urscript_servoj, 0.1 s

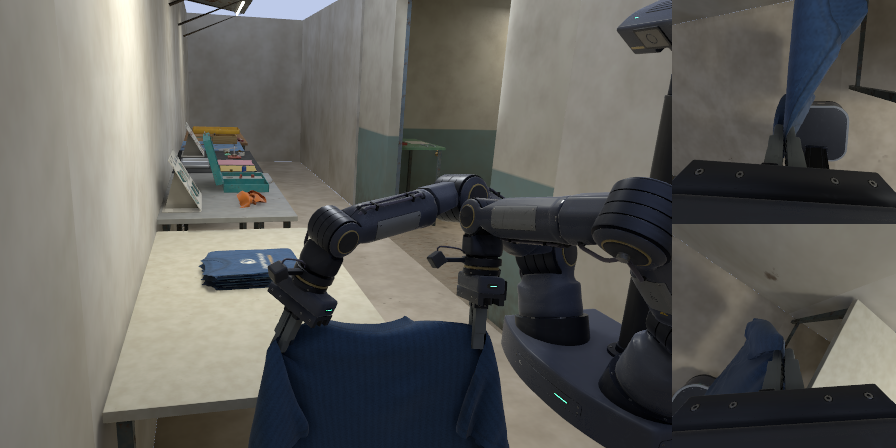R joints -27 71 -10 32 -24 68 -11, 715 -1 267, 38 -9 -92, 56 -77 31, 3. L joints 4 47 62 109 120 -90 -106, 367 49 267, 9 23 -97, -14 -96 -24, 3. Torso joints 590. Base. Camera 839 832 706, -24 -94 -26, -97 24 4
servoj([-0.4638, 1.2318, -0.1735, 0.5541, -0.4203, 1.1885, -0.1892]) # right
rq_move(249) # right
servoj([0.0782, 0.8148, 1.0896, 1.8983, 2.0949, -1.5673, -1.8422]) # left
rq_move(249) # left
set_torso([0.590])
set_base([0.000, 0.000, 0.0000])

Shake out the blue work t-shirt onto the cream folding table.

servoj([-0.4741, 1.2343, -0.1810, 0.5586, -0.4430, 1.1865, -0.2354]) # right
rq_move(255) # right
servoj([0.0773, 0.8147, 1.0894, 1.8979, 2.0956, -1.5684, -1.8413]) # left
rq_move(255) # left
